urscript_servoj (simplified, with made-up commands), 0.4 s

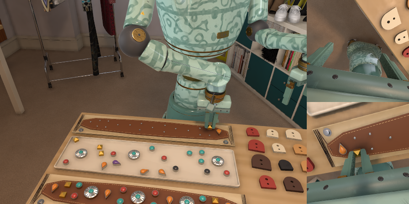R joints 44 37 -90 98 -159 82 83, 322 -166 37, 0 0 -100, -59 -81 0, 15. L joints 14 -4 -9 93 46 -131 57, 408 172 101, 0 0 -100, 0 -100 0, 110. Torso joints 448. Base. Camera 845 -683 628, -73 39 -57, 48 88 -1
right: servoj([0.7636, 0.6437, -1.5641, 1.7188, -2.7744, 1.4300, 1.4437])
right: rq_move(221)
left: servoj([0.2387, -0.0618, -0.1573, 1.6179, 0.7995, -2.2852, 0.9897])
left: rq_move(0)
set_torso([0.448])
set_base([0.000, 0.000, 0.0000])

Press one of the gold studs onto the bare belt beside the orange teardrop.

right: servoj([0.7289, 0.6262, -1.5596, 1.6580, -2.7767, 1.3787, 1.4399])
right: rq_move(254)
left: servoj([0.2430, -0.0624, -0.1581, 1.6115, 0.7987, -2.2840, 0.9899])
